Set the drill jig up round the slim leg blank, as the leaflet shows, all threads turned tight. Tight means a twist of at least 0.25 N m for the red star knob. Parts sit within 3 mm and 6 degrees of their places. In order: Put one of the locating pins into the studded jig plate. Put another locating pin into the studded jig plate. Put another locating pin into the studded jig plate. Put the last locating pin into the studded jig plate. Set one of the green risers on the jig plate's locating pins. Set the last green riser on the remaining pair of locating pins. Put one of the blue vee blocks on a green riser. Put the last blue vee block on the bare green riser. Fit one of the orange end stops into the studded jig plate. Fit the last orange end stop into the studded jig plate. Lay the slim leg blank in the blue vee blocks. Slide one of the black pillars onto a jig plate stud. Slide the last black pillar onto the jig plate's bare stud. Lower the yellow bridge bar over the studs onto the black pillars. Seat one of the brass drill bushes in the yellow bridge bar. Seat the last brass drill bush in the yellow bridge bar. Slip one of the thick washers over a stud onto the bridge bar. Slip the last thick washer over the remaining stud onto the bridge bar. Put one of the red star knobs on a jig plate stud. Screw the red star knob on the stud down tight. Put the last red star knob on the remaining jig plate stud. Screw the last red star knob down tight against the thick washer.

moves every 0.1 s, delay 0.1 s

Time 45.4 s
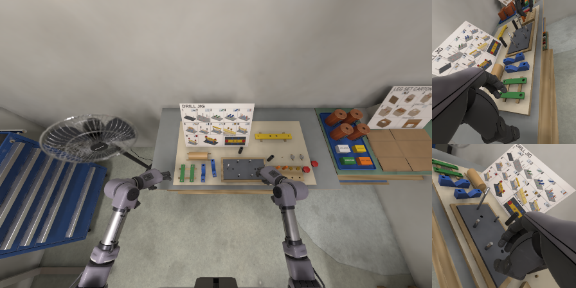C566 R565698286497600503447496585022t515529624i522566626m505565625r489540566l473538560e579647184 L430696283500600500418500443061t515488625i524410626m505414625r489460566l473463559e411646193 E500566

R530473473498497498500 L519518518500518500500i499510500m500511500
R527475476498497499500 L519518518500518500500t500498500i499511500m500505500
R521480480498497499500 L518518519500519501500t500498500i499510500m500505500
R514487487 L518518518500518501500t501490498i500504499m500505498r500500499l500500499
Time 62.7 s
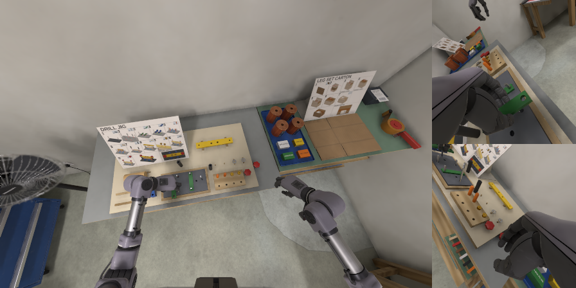C566 R581685273500600500443500582022t515529624i522566626m505565625r489540566l473538560e613626175 L444706278500600500401500483019t515470624i522435625m505435625r488457555l472460551e424650195 E500566

L504514514
L501512503
L501507500
hold
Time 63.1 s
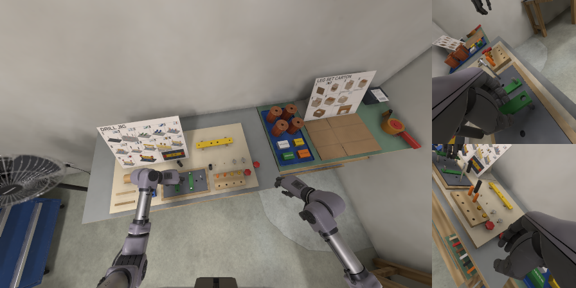C566 R581685273500600500443500582022t515529624i522566626m505565625r489540566l473538560e613626175 L446711283500600500401500483019t515470624i522435625m505435625r488457555l472460551e430652204 E500566

hold
hold
L499503501500501499500
L498506501500502498500
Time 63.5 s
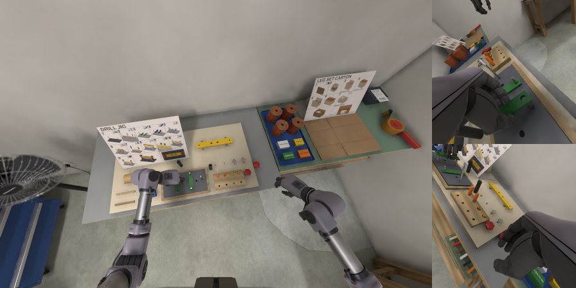C566 R581685273500600500443500582022t515529624i522566626m505565625r489540566l473538560e613626175 L446711283500600500401500483019t515470624i522435625m505435625r488457555l472460551e430652204 E500566

L498507501500501498500
L500507500
L501505499
hold
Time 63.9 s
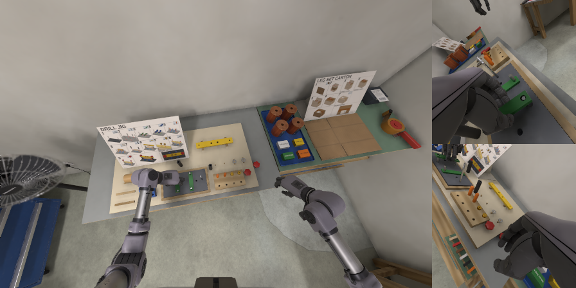C566 R581685273500600500443500582022t515529624i522566626m505565625r489540566l473538560e613626175 L445714284502600500401502484019t515470624i522435625m505435625r488457555l472460551e429652205 E500566

hold
hold
L500506500
L500512500
L500514500
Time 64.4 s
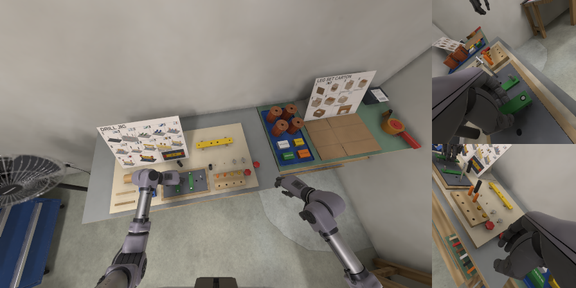C566 R581685273500600500443500582022t515529624i522566626m505565625r489540566l473538560e613626175 L445716283502600500401502484019t515470624i522435625m505435625r488457555l472460551e430652206 E500566

L500512500t501490497i500506498m500505498
L500507500t500497499i500502499m500502499
Lt500501500i500499500m500499500
hold
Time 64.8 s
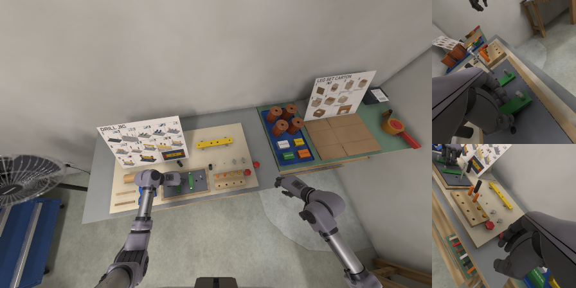C566 R581685273500600500443500582022t515529624i522566626m505565625r489540566l473538560e613626175 L445720283503600500401502484020t515470624i522435625m505435625r488457555l472460551e431652206 E500566

Li500499500m500499500
Lt500501500i500499500m500499500
Lt500503500i500497500m500497500
Lt500508500i501494500m500494500r500501503l500501502
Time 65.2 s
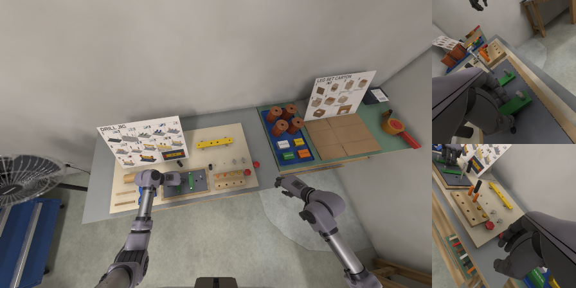C566 R581685273500600500443500582022t515529624i522566626m505565625r489540566l473538560e613626175 L445720283502600500401502484023t515472624i522434625m505434625r488457555l472460551e431652206 E500566

Lt500506500r500501505l501502505
Lr500501506l501502506
Lr500501506l500501505
L500494500r500501505l500500504
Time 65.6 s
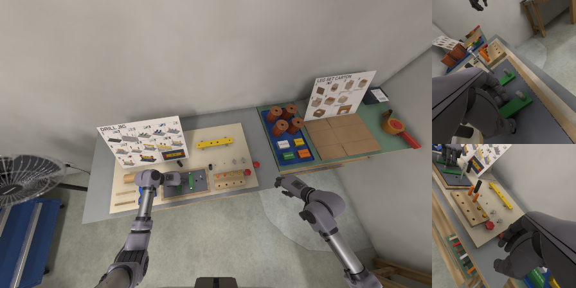C566 R581685273500600500443500582022t515529624i522566626m505565625r489540566l473538560e613626175 L445720283502600500401502484035t515478624i523428625m505428625r488458560l473462555e431652206 E500566

L500483500r500501504
L498470501
L497459502
L488460510
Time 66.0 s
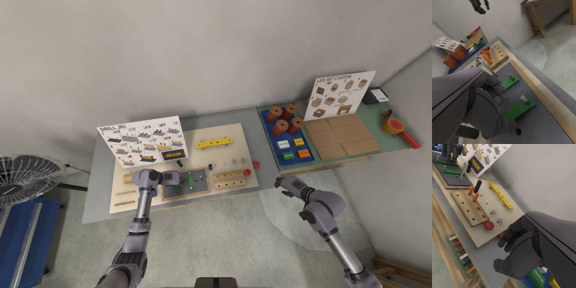C566 R581685273500600500443500582022t515529624i522566626m505565625r489540566l473538560e613626175 L445713284502600500401502484036t515478624i523428625m505428625r489460565l473462559e429652205 E500566

L475473522
L461488530
L452500529
L450507514500500501500
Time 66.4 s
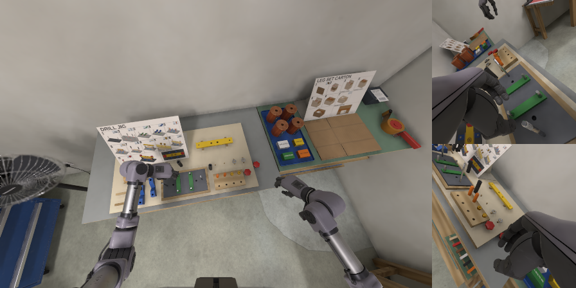C566 R581685273500600500443500582022t515529624i522566626m505565625r489540566l473538560e613626176 L433701293502600500401502484036t515478624i523428625m505428625r489460566l473462559e414647215 E500566

L449510494500499501500
L450511478500499501500
L451511468
L455510466501500501500
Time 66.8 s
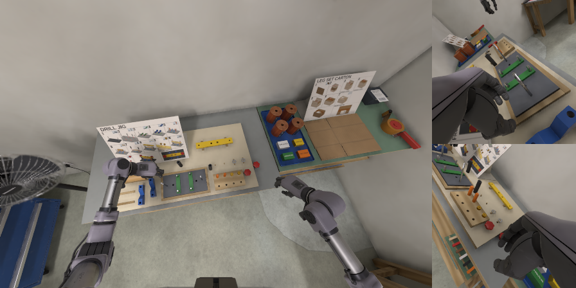C566 R581685273500600500443500582022t515529624i522566626m505565625r489540566l473538560e613626175 L414705291501600499401501483036t515478624i523428625m505428625r489460566l473462559e402642213 E500566

L455510464
L462509470500499501500
L472509478
L485507488
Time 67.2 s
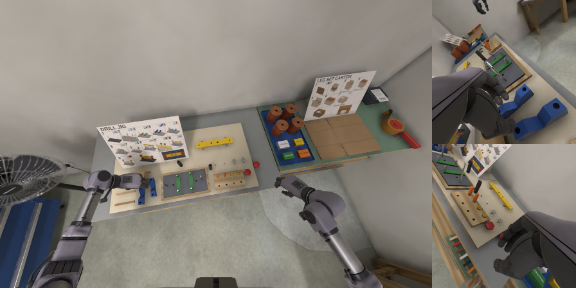C566 R581685273500600500443500582022t515529624i522566626m505565625r489540566l473538560e613626176 L396709277500600500401500483036t515478624i523428625m505428625r489460566l473462559e388632204 E500566

L494504495
hold
L500500500
L500500500
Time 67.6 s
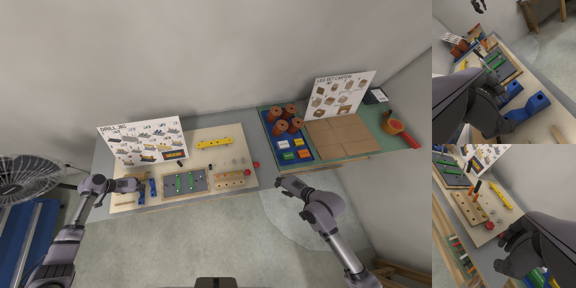C566 R581685273500600500443500582022t515529624i522566626m505565625r489540566l473538560e613626175 L392711274500600500402500483036t515478624i523428625m505428625r489460566l473462559e387630202 E500566

L500504500
L500511500
L501517501
L500521501
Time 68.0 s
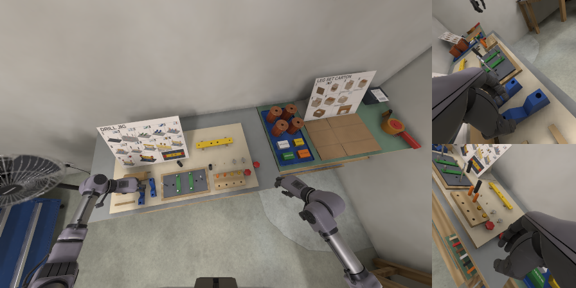C566 R581685273500600500443500582022t515529624i522566626m505565625r489540566l473538560e613626175 L392714274500600500402500483036t515478624i523428625m505428625r489460566l473462559e388632203 E500566

L500521500t500497500i500503500m500503500
L500519499t500495500i500505500m500504500
L500512500m500504500
L501506500t500496500i500505500m500505500
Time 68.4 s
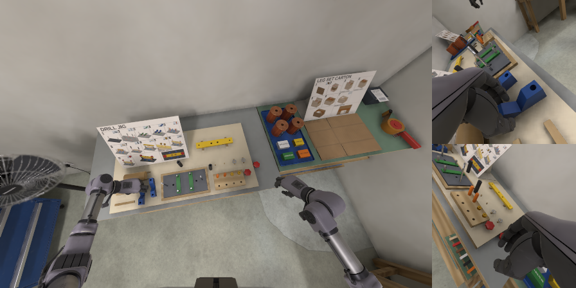C566 R581685273500600500443500582022t515529624i522566626m505565625r489540566l473538560e613626175 L392722274500600500402500483029t515475624i522431625m505431625r489460566l473462559e393636207 E500566

Lt500496500i500505500m500504500
Lt500496500i500505500m500504500
Lt500496500i500505500m500505500
Lt500501500i500499500
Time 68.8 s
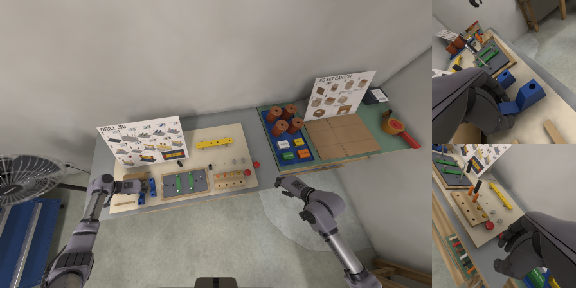C566 R581685273500600500443500582022t515529624i522566626m505565625r489540566l473538560e613626175 L392723274500600500402500483021t515472625i522436626m505435625r489460566l473462559e394637208 E500566

L499500500t502484495i499508497m500506497r500500499l500500499
Lt504468487i499515494m500512494r500500497l500500497
Lt506456478i498522491m500518490
Lt506459479r500500497
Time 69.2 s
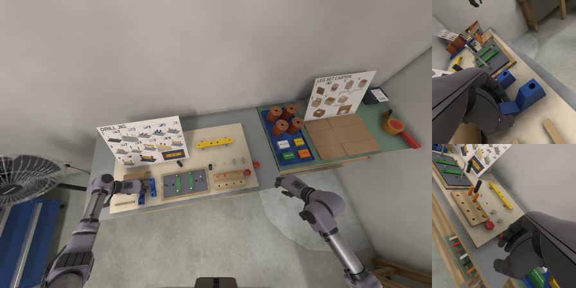C566 R581685273500600500443500582022t515529624i522566626m505565625r489540566l473538560e613626175 L392723274500600500402500483018t515470624i522437625m505437625r489460564l473462557e394637208 E500566

Lt506459479i498522491m500519490r500500497l500500498
L500494500m500520490l500500498
L501484500r500500497l500500498
L509477495r500499497l500499498
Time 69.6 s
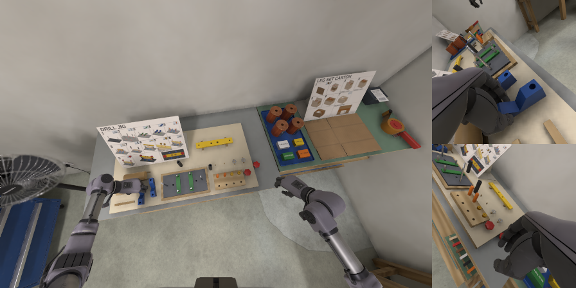C566 R581685273500600500443500582022t515529624i522566626m505565625r489540566l473538560e613626175 L392720274500600500402500483017t514469624i522437625m505437625r489460560l473462554e392635206 E500566

L524475488
L538479480r500499498l500499498
L546487476
L549493475r500499498l500499498
